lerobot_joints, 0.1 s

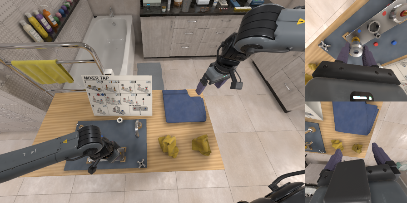R joints -24 131 25 116 -67 30 140, 421 -372 1204, 0 0 -100, 0 -100 0, 94. L joints 88 34 -113 122 -70 -14 111, 348 145 954, 0 0 -100, 90 44 0, 40. Torso joints 760. Base. Camera 221 -23 1635, 45 -17 -87, -35 -94 0
{"right_j1.pos": -24.3, "right_j2.pos": 130.9, "right_j3.pos": 24.7, "right_j4.pos": 116.2, "right_j5.pos": -66.9, "right_j6.pos": 29.8, "right_j7.pos": 140.0, "right_grip.pos": 100, "left_j1.pos": 88.3, "left_j2.pos": 33.8, "left_j3.pos": -113.3, "left_j4.pos": 121.5, "left_j5.pos": -69.6, "left_j6.pos": -13.8, "left_j7.pos": 111.3, "left_grip.pos": 43, "t1.pos": 759.6, "forward.pos": 0.0, "left.pos": 0.0, "turn_left.pos": 0.0}

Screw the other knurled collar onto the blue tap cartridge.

{"right_j1.pos": -24.3, "right_j2.pos": 130.9, "right_j3.pos": 24.7, "right_j4.pos": 116.3, "right_j5.pos": -66.9, "right_j6.pos": 29.8, "right_j7.pos": 140.1, "right_grip.pos": 100, "left_j1.pos": 86.3, "left_j2.pos": 33.5, "left_j3.pos": -113.4, "left_j4.pos": 119.6, "left_j5.pos": -69.0, "left_j6.pos": -14.9, "left_j7.pos": 114.9, "left_grip.pos": 1, "t1.pos": 759.7, "forward.pos": 0.0, "left.pos": -0.2, "turn_left.pos": 0.0}
